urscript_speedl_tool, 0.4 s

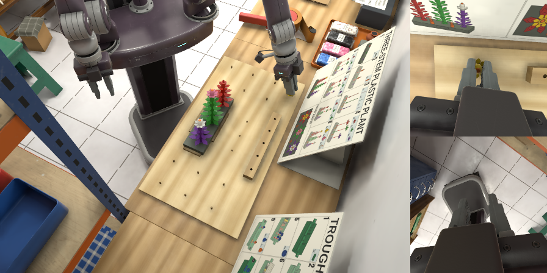R -315 740 588, 4 99 -14, -97 1 -26, 32. L 283 823 659, 32 92 -22, -55 -1 -83, 13. Camera 873, -1 87 50, 100 1 0

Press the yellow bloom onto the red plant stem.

speedl(in_tool([0.000, 0.000, 0.000, 0.00, 0.00, 0.00]), a=5) # right
rq_move(169) # right
speedl(in_tool([-0.027, 0.091, -0.167, -0.17, -0.01, 0.44]), a=5) # left
rq_move(254) # left
